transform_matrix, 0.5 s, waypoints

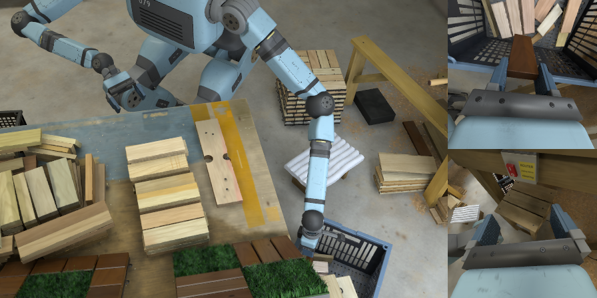R 412 69 692, 24 88 -41, 96 -26 0, 94. L 350 819 327, -2 12 -99, 99 15 0, 50. Camera 1216 991 1865, -54 -35 -77, -56 83 2
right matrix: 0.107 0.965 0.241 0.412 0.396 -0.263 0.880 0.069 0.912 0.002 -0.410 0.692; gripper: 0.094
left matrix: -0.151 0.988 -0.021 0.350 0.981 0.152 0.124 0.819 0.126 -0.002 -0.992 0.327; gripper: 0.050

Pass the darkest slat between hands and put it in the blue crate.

right matrix: 0.104 0.963 0.247 0.412 0.397 -0.268 0.878 0.069 0.912 0.006 -0.410 0.684
left matrix: -0.143 0.990 -0.016 0.350 0.983 0.144 0.118 0.819 0.119 0.001 -0.993 0.321; gripper: 0.040
